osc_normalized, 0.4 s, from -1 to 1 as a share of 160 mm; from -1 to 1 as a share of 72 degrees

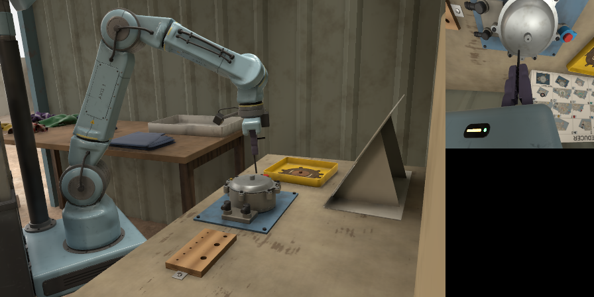R 441 -258 173, 4 -4 -100, 63 78 -1, 3. Base. Camera -103 -985 405, 51 83 -24, 85 -53 -4

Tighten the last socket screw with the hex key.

[-0.002, -0.165, -0.034, -0.008, -0.021, 0.535, 1.00, 0.000, 0.000, 0.000]
